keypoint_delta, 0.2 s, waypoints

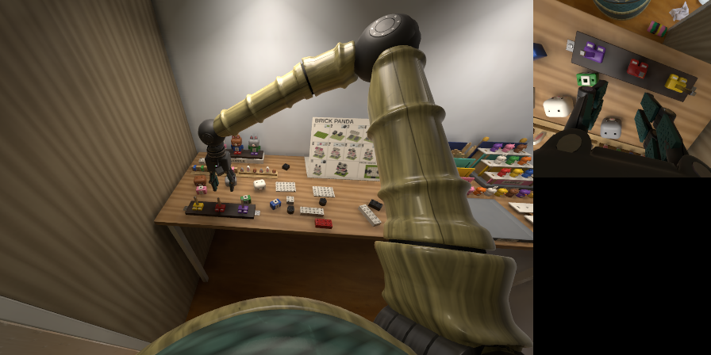R -175 503 528, 1 100 0, -100 1 2, 56. Base. Head -16 41. Camera 1376, 0 66 75, 100 0 0

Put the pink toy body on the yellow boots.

R442515527505500506494500499 B500500500 E501500
